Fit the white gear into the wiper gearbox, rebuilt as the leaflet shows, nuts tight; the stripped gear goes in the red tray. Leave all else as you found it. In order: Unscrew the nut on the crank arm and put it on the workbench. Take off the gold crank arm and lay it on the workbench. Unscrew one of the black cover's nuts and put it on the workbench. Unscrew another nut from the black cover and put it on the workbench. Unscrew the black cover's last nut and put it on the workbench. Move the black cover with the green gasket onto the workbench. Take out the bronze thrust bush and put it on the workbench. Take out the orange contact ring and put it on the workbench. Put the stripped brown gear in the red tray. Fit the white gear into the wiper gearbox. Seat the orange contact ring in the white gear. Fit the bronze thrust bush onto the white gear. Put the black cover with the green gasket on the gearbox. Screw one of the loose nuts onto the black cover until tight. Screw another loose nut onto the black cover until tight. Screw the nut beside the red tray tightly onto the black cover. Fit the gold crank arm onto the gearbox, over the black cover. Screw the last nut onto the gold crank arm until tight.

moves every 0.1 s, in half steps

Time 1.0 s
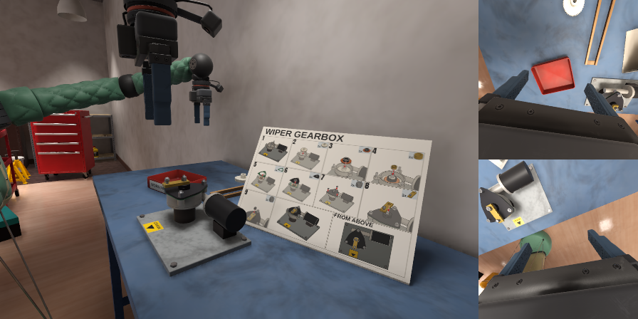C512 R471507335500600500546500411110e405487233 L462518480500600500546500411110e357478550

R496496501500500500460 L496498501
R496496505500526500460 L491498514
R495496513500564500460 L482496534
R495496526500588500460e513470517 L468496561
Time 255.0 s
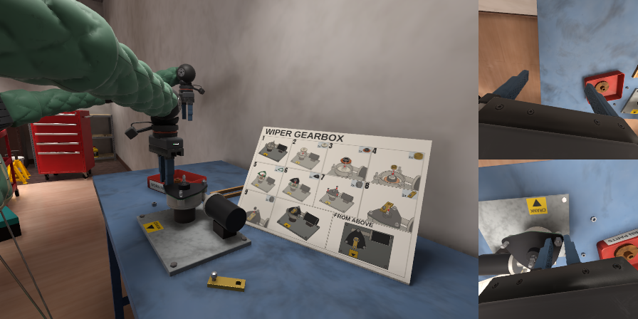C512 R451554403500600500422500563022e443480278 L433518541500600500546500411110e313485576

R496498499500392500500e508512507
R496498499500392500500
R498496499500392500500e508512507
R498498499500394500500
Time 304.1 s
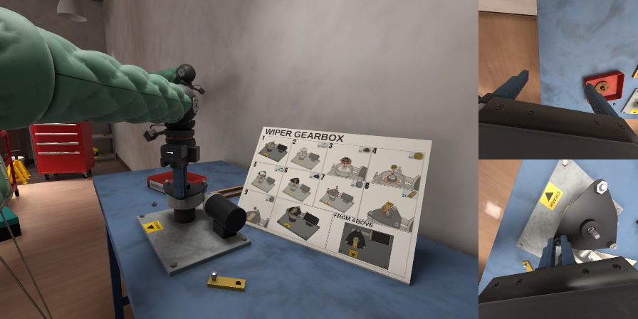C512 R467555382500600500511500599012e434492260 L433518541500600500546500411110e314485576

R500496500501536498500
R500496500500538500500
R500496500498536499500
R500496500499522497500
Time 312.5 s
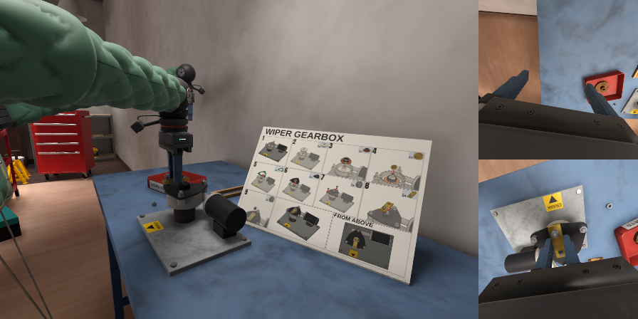C512 R460549393500600500441500581021e440488269 L433518541500600500546500411110e313485576

R499500502
hold
hold
R496496501
R496498499
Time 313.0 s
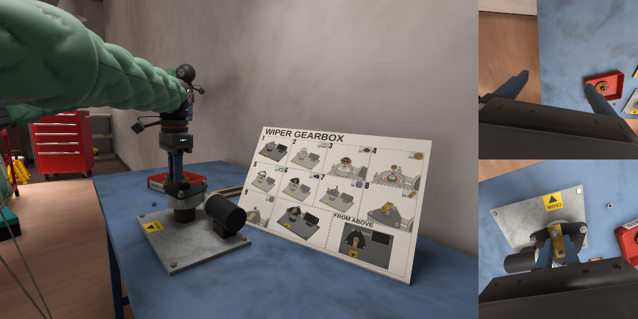C512 R460550394500600500441500581021e440488269 L433518541500600500546500411110e313485576

hold
R498498499
hold
R500498500
R497500501
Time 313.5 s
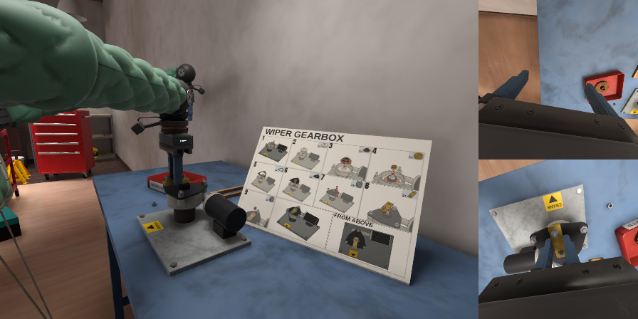C512 R460550393500600500441500581021e440488269 L433518541500600500546500411110e313485576

R497504501
R498504499
R498504499
hold
R496498501500500500515
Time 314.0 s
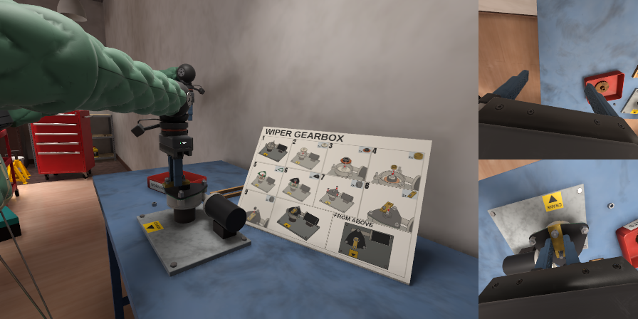C512 R460551393500600500441500581021e440489269 L433518541500600500546500411110e313485576

hold
hold
R498498499
hold
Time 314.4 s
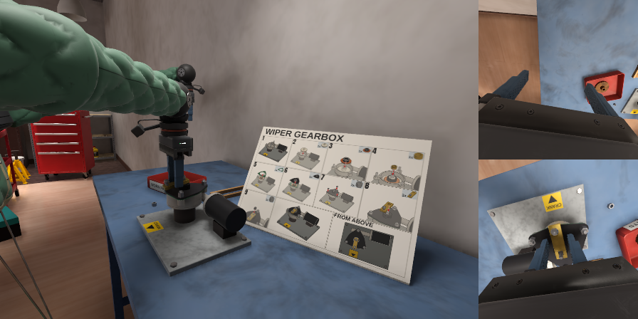C512 R460552393500600500441500581036e440489269 L433518541500600500546500411110e313485576

hold
hold
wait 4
R496478499e504490508
R496458499e502484507
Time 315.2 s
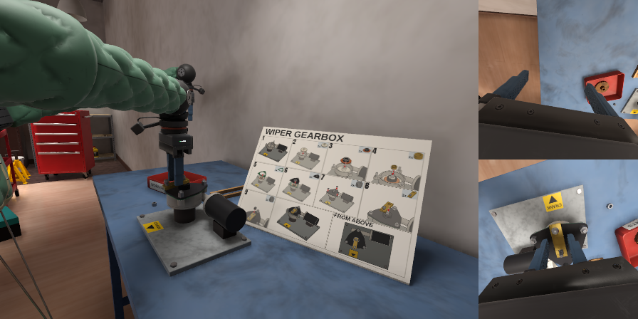C512 R460550393500600500441500581036e440488269 L433518541500600500546500411110e313485576

R498440499e501478509
R497436503500494500488e502476511
R488446511500466500500
R475468523500434500500
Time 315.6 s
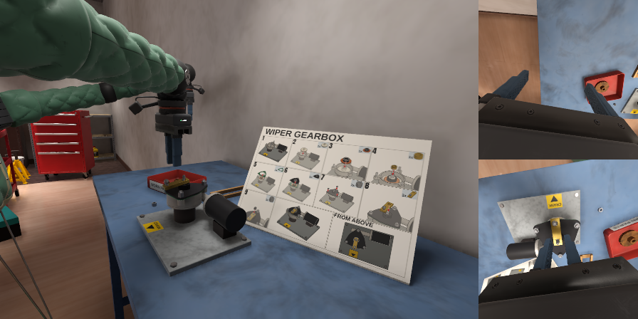C512 R459538395500600500428500569024e439484269 L433518541500600500546500411110e313485576

R459502543500418500500
R443534560500412500500e537500564
R433560570500410500500
R430572573500410500500
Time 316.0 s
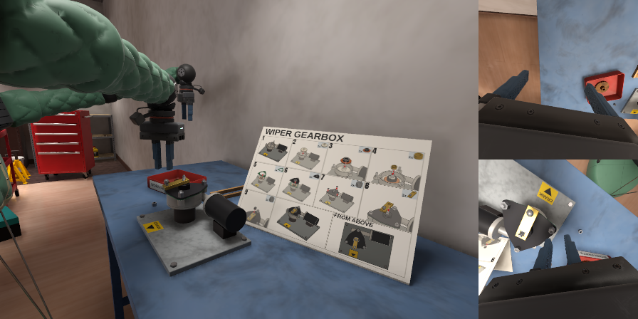C512 R447547408500600500401500510024e446484280 L433518541500600500546500411110e313485576

R433576570500414500500e546524586
R434580566500410500500e543526587
R450578550502412501500e534534571
R465574532502416501500e526542554
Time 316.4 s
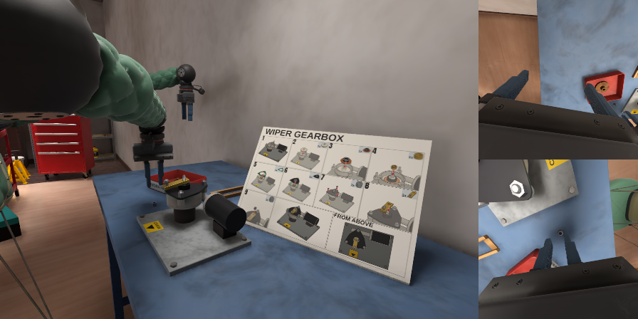C512 R435564421500600500416500446024e454489296 L433518541500600500546500411110e313485576

R482562515502434501500e517540536
R493546502500458500500e510530519
R499524497500478500500
hold
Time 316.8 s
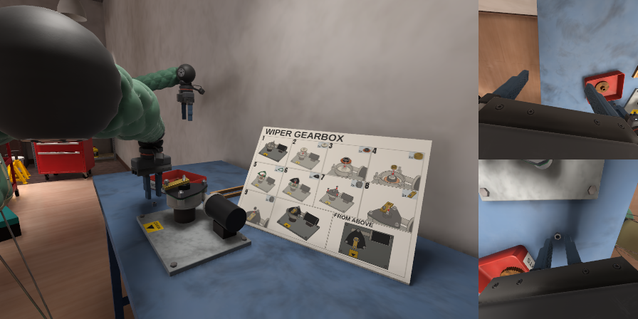C512 R434573422500600499434500425024e456494300 L433518541500600500546500411110e313485576

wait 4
R499498497
hold
R499498497
hold
hold
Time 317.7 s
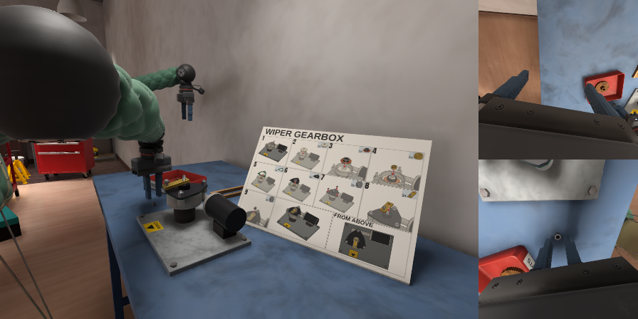C512 R434573422500600500434500425024e456495300 L433518541500600500546500411110e313485576

R498516499500502500500
R497534501500504500500
R500532500
R498520499
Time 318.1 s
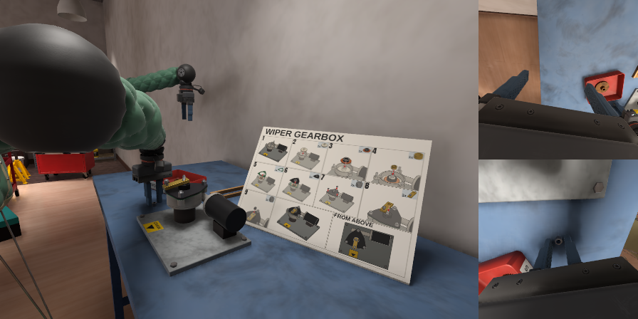C512 R434579422500600499433500426024e457497301 L433518541500600500546500411110e313485576

R499510497
hold
hold
R498496499500500500484
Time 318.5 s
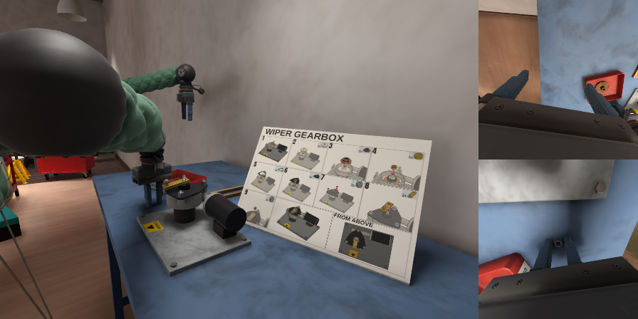C512 R434580422500600500433500426024e457498301 L433518541500600500546500411110e313485576

hold
hold
hold
hold
R499498497502500501495
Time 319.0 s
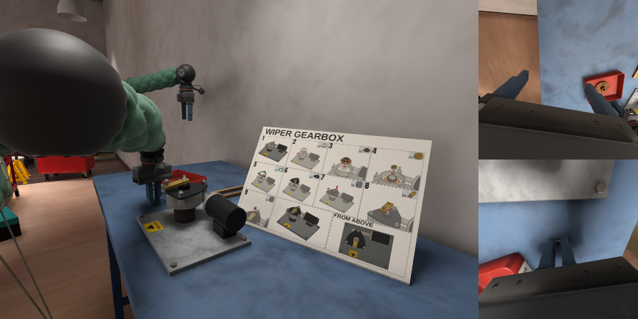C512 R434580422500600500433500426012e457498301 L433518541500600500546500411110e313485576

hold
hold
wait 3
R497498501
hold
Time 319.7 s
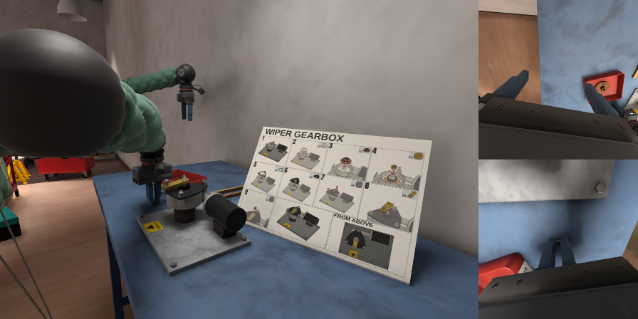C512 R434580422500600500433500426012e457499301 L433518541500600500546500411110e313485576

hold
hold
R497476497
R497454497e497478501
R499432497501494498500e496466501
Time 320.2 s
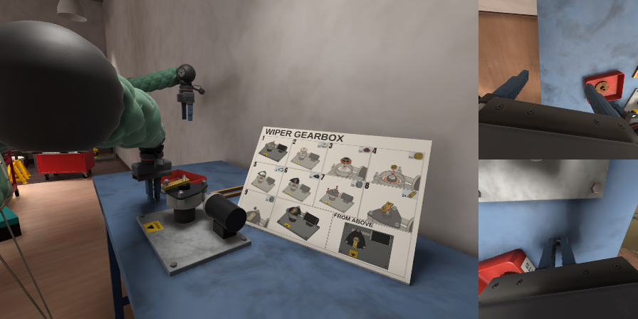C512 R434576422500600500433500426012e456496300 L433518541500600500546500411110e313485576

R504420495498480499500
R518414485498452499500
R534416470500426500500
R553416453500414500500e477486445
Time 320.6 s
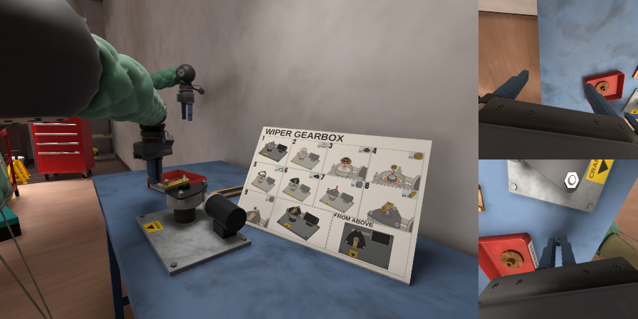C512 R438558419501600500461500408012e453490294 L433518542500600500546500411110e313485576

R564422444500416500500e474490446
R572430440500416500500e474496446
R573440439498416499500
R569458442498414499500
